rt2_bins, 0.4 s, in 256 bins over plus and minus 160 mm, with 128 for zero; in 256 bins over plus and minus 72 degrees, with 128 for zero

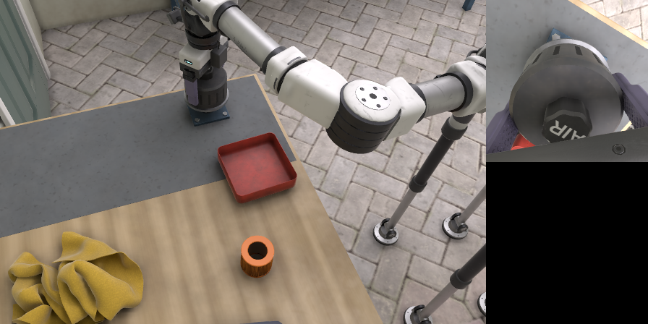R 791 -164 880, 0 -1 -100, -62 -78 0, 91. Camera 835 560 1575, -11 -59 -80, -99 15 3

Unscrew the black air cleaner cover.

0 128 128 128 128 129 214 66
